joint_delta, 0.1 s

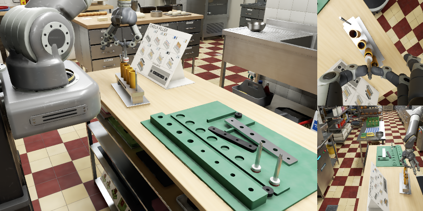R joints -25 51 42 75 -54 78 -91, 481 508 1073, -3 3 -100, -73 68 4, 5, tips 0 -17 157, 30 95 176, 0 12 159, -30 95 176. Torso joints 868. Base. Camera -19 -650 1375, 46 78 -44, 86 -51 0

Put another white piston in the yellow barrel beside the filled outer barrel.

R502503500507501485509495t500510494m500482489r500501499 B500500500
